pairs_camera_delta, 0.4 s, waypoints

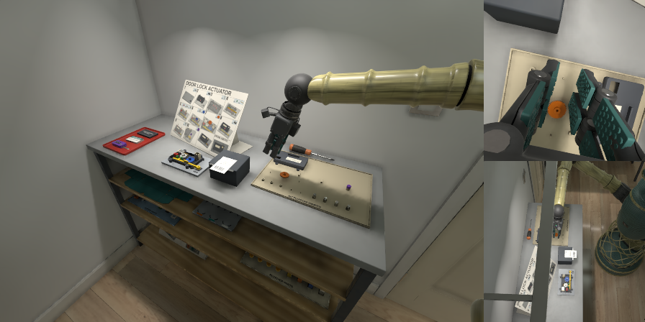R 112 -43 730, -23 70 68, 55 -48 68, 24. Base. Camera 489, 0 -83 -55

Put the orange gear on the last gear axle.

position x=+39 y=+41 z=+19 rotation rx=+0.1 ry=+4.1 rz=+3.9 | base forward=+0 left=+0 turn_left=+0.0
